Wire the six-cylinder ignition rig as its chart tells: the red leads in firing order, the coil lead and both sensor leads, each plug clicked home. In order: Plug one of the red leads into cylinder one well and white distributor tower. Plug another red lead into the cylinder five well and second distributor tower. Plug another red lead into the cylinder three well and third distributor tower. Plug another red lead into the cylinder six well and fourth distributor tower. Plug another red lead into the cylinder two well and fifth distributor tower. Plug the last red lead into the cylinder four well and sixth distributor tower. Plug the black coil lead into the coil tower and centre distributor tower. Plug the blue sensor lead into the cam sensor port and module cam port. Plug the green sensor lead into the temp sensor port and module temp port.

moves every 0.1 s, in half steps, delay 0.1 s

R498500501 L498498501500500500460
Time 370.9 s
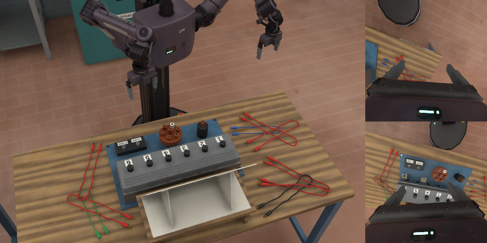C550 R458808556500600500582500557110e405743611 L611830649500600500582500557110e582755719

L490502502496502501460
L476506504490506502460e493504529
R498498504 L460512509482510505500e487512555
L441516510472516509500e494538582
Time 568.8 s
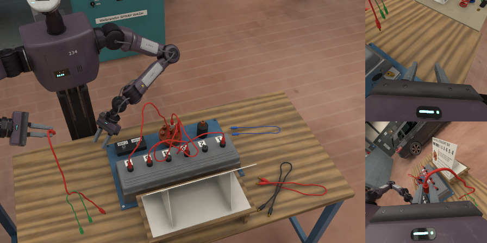C550 R384760469586541529514536408014e276758509 L402872533453569445424500565045e483815630

R469414519456456475500
R470430526458462478500
R471452535465468485500 L500498503
R474482547472476495500
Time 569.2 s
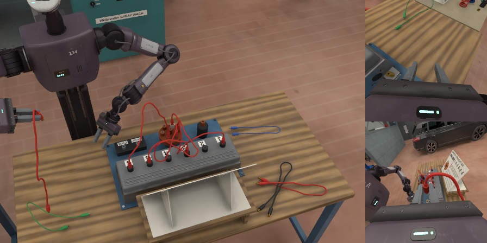C550 R378747473583539540540508409014e278749512 L402872533453569445424500565045e483815630

R477512558479484505500
R479538564486492512500e465500527
R479552568489498515500
R480558573490500517500
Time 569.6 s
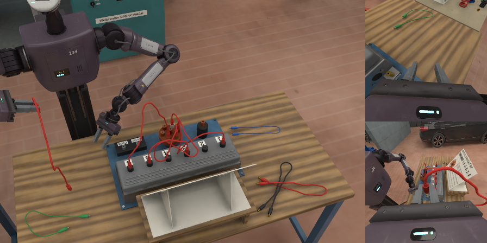C550 R373754487577549540546500411014e270749518 L402872533453569445424500565045e483815630

R480558573491500519500
R481558567491498519500
R484556560491498516500
R487556548495500513500
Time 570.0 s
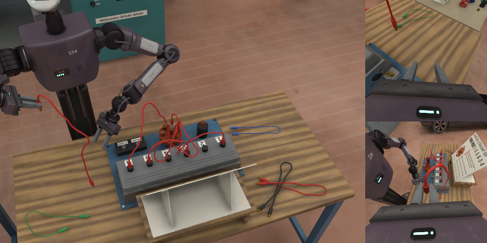C550 R369769502569563536547500412014e263754522 L402872533453569445424500565045e483815630

R491554533495500511500
R495554521
R497554510
R500552503
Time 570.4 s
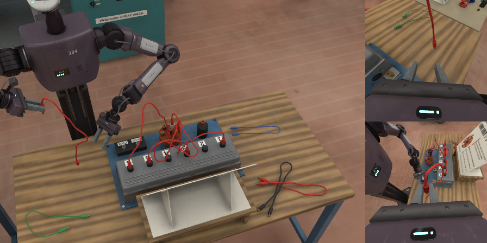C550 R368781505567566535547500412014e260759524 L402872533453569445424500565045e483815630

R501552502
R500550503
R500542503
R501532504
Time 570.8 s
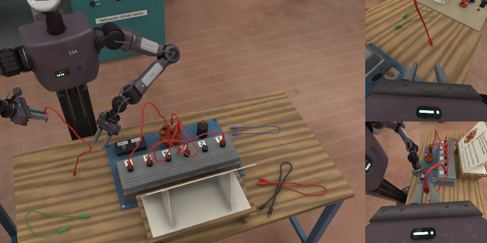C550 R368792505567566536547500412014e259763525 L402872533453569445424500565045e483815630

R500522503
R500510503
hold
hold
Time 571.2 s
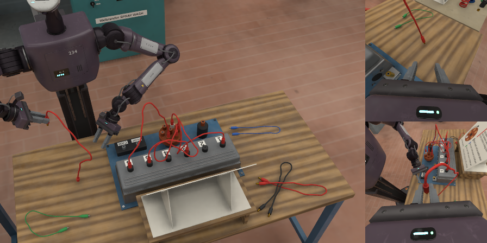C550 R368794505567566535547500412014e258764525 L402872533453569445424500565045e483815630

hold
hold
R502500503 L501500502
R505500504 L502500503
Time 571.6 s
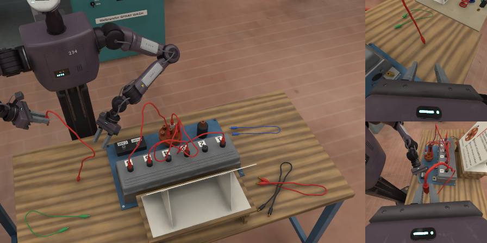C550 R368794506567566535547500412014e259764525 L402872533453569445424500565045e483815630

L502500503
hold
hold
L498486497501498502500
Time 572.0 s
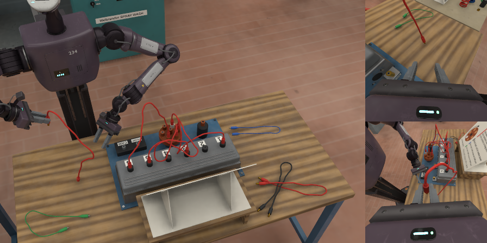C550 R369794506567566535547500412014e259764525 L402872533453569445424500565045e483815630

L493470490501498504500
L486452476501496509500
L478444462503494515500
L471458445503492522500
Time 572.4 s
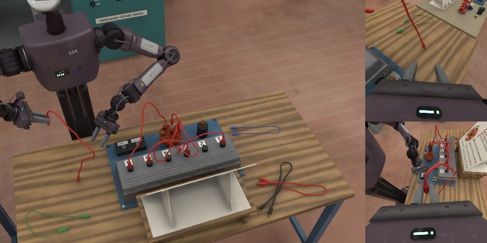C550 R369794506567566535547500412014e259764525 L399862526449566444422492562045e483817625

L467486435506490525500
L467528435506490525500
L470566443504492524500
L477582460504494519500
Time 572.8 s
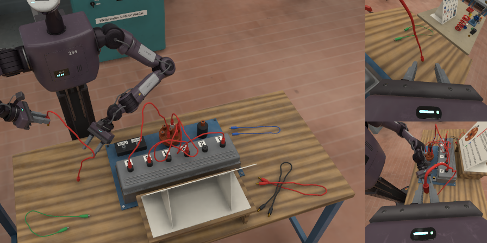C550 R369794505567566535547500412014e259764525 L392871512441558444421475556045e475828616

L486580473504494512500
L491562484503496508500
L495540493501498504500
L499520498
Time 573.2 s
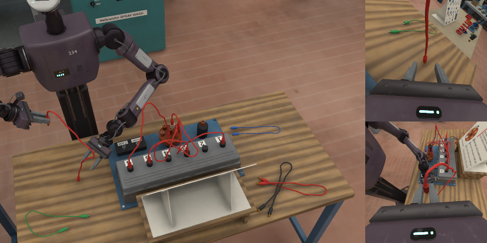C550 R368794506567566535547500412014e259764525 L390882508440556443421469553045e470833613

hold
hold
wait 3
L502498503
hold
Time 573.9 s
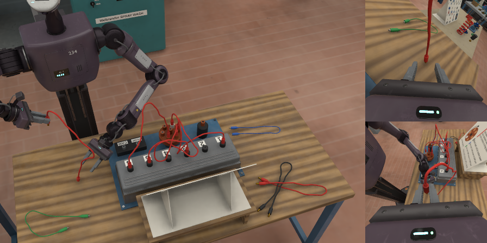C550 R368794506567566535547500412014e259764525 L390883508440556443421470553045e469833613

hold
hold
L495504496
L488510489
L477518482
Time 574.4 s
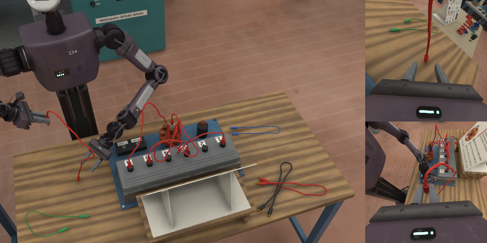C550 R369794506567566535547500412014e259764525 L388884507440556443421470553045e468834612

L471524476498500501500
L471524476
L475520478
L480518482
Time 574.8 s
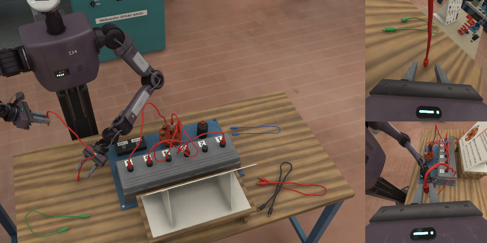C550 R368794505567566535547500412014e259764525 L383889502439555443421469554045e462838606

L484516487
L487510492
L491506494
hold
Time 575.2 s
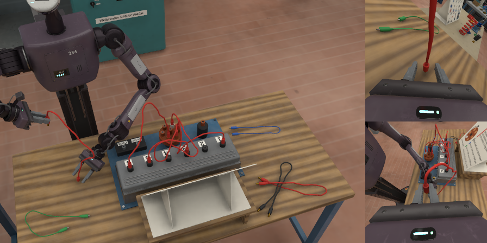C550 R368794506567566535547500412014e259764525 L379892499439555443421469554045e459839603

hold
L501498502500500500460
L501500502500500500460
L501500502500500500460
hold
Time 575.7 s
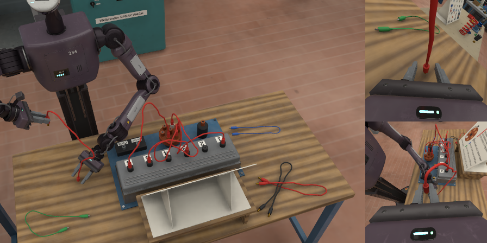C550 R368794506567566535547500412014e259764525 L379893498440555443421469554043e459839602

hold
L502498503500500500464
hold
hold
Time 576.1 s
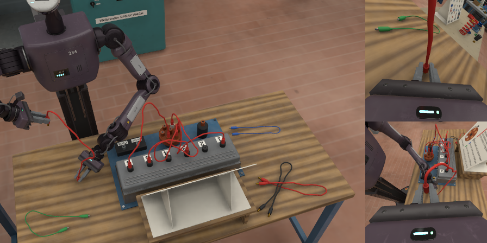C550 R368794506567566535547500412014e259764525 L379893498440556443421469554014e459839603

L500498503
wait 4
R495498496498504504500 L501488502
R488500489496510508500 L502478503
R475500478495518513500 L502462506500502500500e507498503
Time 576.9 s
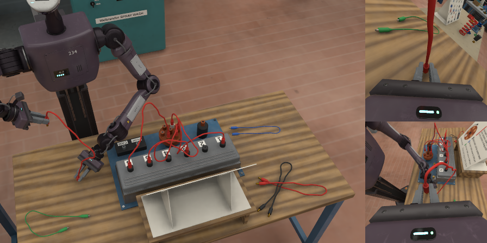C550 R366795503566569531542500409014e258764525 L379890499440556443421469554014e460839603

R464500466494524519500e497486507 L499446513
R453498454494534519500 L499434530504506495500
R447498445493540515500 L500428546506508491500
R447498445497540510500 L499424562510512486500
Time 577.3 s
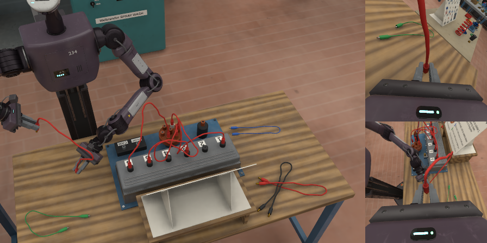C550 R356795492562577511517500401014e256765528 L379875506440560448423471556014e464836604

R452496448498536504500 L499426572512518482500
R464496462498528501500 L504428573515520480500
R477498477498518501500 L509430569517520479500
R491498491498508501500 L516426562514520478500
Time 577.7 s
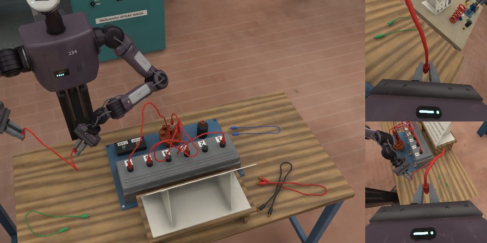C550 R348794484562578499499500400014e254768531 L380859521444574463427477564014e471830598

L521418554508520480500e531432422
L527408545503520483500e549402427
L534402535500522486500e555382442
R501498504 L540398519496522488500e555368464
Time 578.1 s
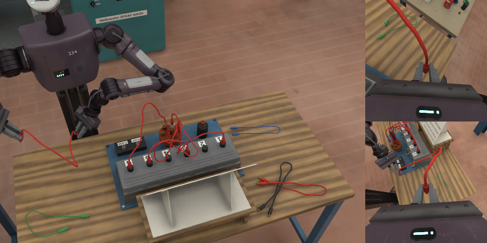C550 R348794484562578499498500400014e254769531 L385841529448580471434484573014e480810584

L546394500494522492500e552362488
L551398479494522495500e543364506
L555404459492522496500e527380510
L558412443492520499500e512410511
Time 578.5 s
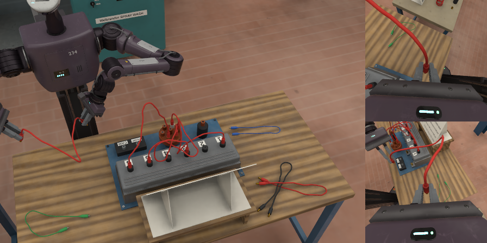C550 R348794484562578499498500400014e254769531 L398817522448582475448492585014e489782584

L558420433491520501500e505432504
L558430423491518501500e496442491
L559438417491516501500e486444480
L557448414494514499500e477434470
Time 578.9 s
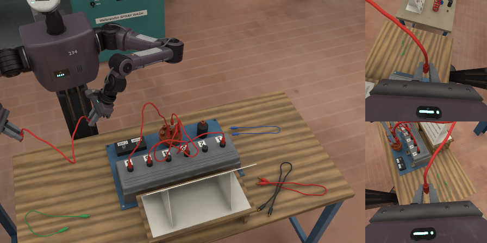C550 R348794484562578499498500400014e254768531 L409804507444580478459496591014e489768582

L554454413495512496500e464424462
L548462422495510493500e457428459
L540472435498508494500e454436462
L528482453499504496500e459450470
